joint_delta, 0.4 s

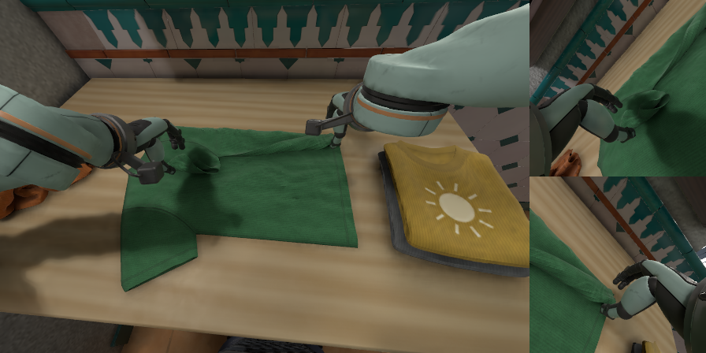R joints 160 55 -129 119 -129 59 -91, 606 -95 834, 13 0 -99, 99 0 13, 41, tips 13 13 104, 18 66 106, 3 66 105. L joints 80 82 -33 141 95 -111 111, 526 207 837, 14 0 -99, -99 -1 -14, 41, tips 13 -13 105, 18 -66 106, 3 -66 105. Torso joints 49. Base. Head 5 30. Camera 305 9 1107, 56 7 -82, 8 -100 -4

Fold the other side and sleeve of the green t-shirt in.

R489549568479590556356499t500499500i500500500m500500500 L554517505476597478492499t500500500i500500500m500500500 B500500500
